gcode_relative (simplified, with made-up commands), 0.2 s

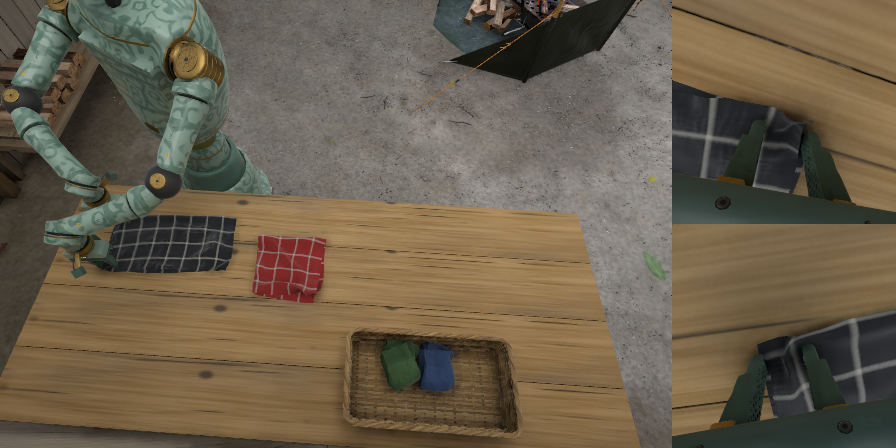R 439 67 794, -1 2 -100, -54 84 3, 34. L 572 148 794, -2 3 -100, 53 -85 -4, 35. Base. Camera 597 979 1900, -41 -24 -88, -52 85 1

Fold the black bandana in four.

T1 G91 G1 X-0.1 Y0.1 Z0.0 A-0.5 B-0.3 C0.0 S34.1
T2 G91 G1 X0.3 Y-0.2 Z-0.1 A-0.7 B-0.2 C0.0 S32.6
